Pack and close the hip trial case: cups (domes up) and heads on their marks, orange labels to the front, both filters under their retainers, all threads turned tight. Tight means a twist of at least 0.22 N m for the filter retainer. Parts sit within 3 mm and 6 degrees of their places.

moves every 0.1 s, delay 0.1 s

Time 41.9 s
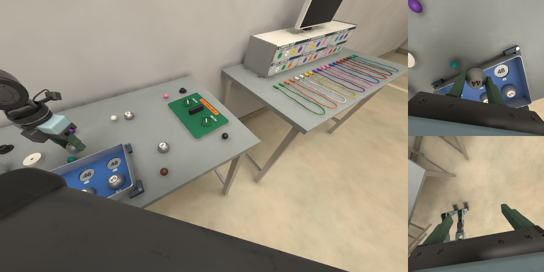C551 R616535277499600501597501476110e631497204 L392594309500600500599500487042e354536246

L468503449499496500500
L471504453500496500500e508488441
L480509468e507495461
L490514486
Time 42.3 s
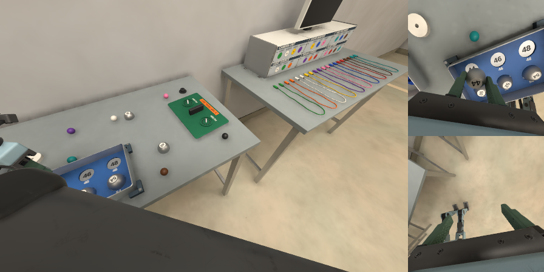C551 R616535277499600500597501476110e631497204 L379595288500600500600500492042e355529218

L496511497
hold
L500500500
hold
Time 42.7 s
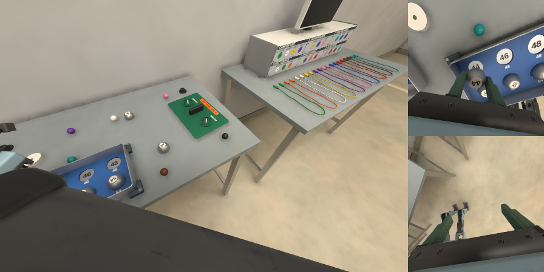C551 R616535277499600500597501476110e631497203 L378599286500600499600500492042e356529214

L500501500
L500507501
L500515501
L500525501
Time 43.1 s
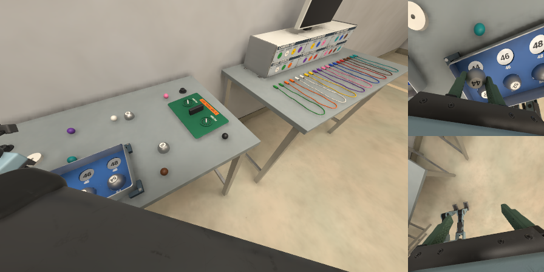C551 R616535277499600501597501476110e631497203 L378601286500600499600500492042e356529214

L500531501e498505511
L499527501e498505509
L500518500500500500500e498503505
L500508499
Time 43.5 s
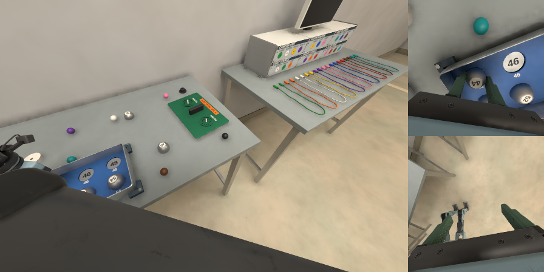C551 R616535277499600501597501476110e631497203 L378612287500600499600500492042e355530218

L500502500
hold
hold
L500501500500500500510
L500501500500500500509
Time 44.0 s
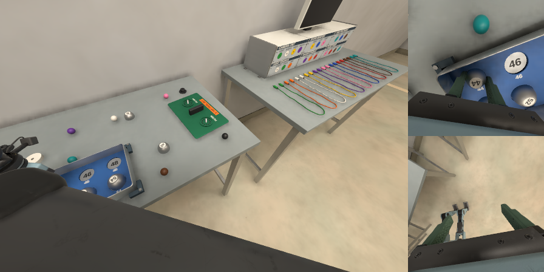C551 R616535277499600500597501476110e631497204 L378614287500600499600500492042e355531219

hold
hold
L499500500
L499494500
L500486501
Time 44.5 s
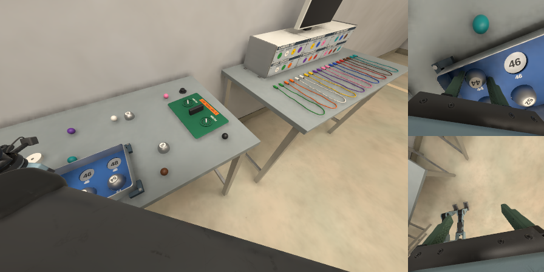C551 R616535277499600501597501476110e631497204 L378614287500600499600500492051e355531219

L505472502
L512462505
L528469513e497505516
L544484521500500500503e494511537
